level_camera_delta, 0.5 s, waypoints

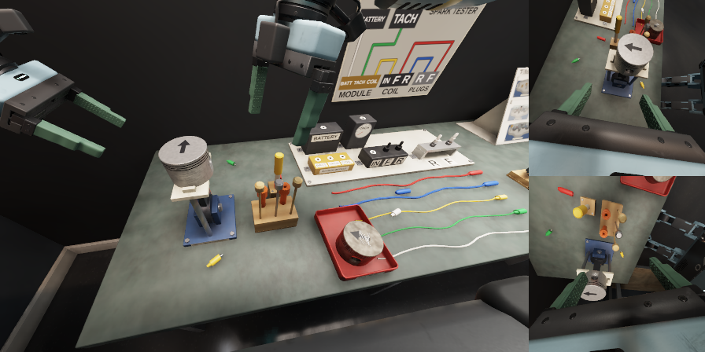R 18 142 261, -20 97 -14, 57 -1 -82, 110. L -289 179 279, 64 76 11, 17 1 -99, 86. Base. Head -9 46. Camera 471, 0 72 69, 100 0 0

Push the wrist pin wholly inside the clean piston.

R500500499500500500500 L483483497499500500524 B500500500 E500500
